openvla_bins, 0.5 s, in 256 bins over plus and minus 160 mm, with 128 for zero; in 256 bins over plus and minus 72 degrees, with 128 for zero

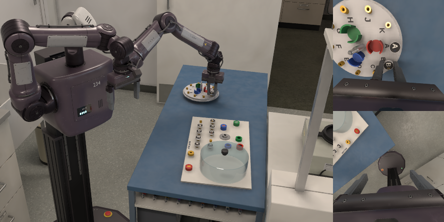R -157 -38 1499, -2 86 51, -71 35 -61, 110. L 243 -99 2173, -1 86 51, 95 16 -25, 23. Base. Camera 1952, 1 -86 -51

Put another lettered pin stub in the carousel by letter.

128 128 128 128 128 128 255 128 128 128 128 128 128 80 128 128 128
